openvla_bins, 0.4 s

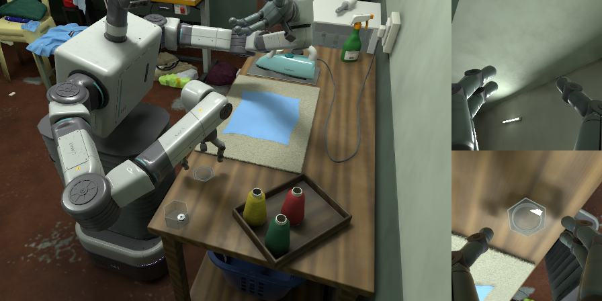R -71 32 1063, 0 74 67, -98 14 -15, 90, tips 0 -54 146, 12 53 147, -12 53 147. L 56 -311 760, -61 30 -73, 62 -40 -68, 79, tips 0 49 145, 12 -48 147, -12 -47 147. Camera 800, 0 -74 -67

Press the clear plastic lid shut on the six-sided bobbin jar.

128 148 147 128 128 128 159 128 133 128 128 124 128 128 125 128 128 128 128 128 128 128 161 128 128 128 128 128 128 128 128 128
